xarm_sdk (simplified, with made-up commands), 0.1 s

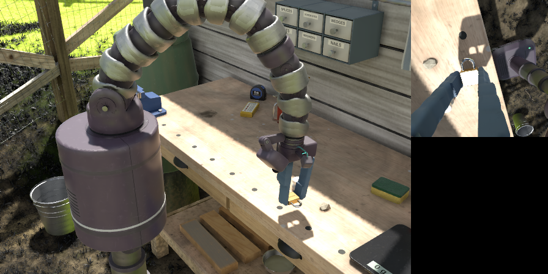R 376 -350 934, -5 3 -100, -99 14 5, 39. Camera -394 -1143 1711, 48 75 -46, 83 -55 -4
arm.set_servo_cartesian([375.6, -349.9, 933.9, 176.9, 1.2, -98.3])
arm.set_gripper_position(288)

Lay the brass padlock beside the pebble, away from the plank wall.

arm.set_servo_cartesian([372.0, -380.6, 916.1, 176.9, 0.1, -97.3])
arm.set_gripper_position(245)
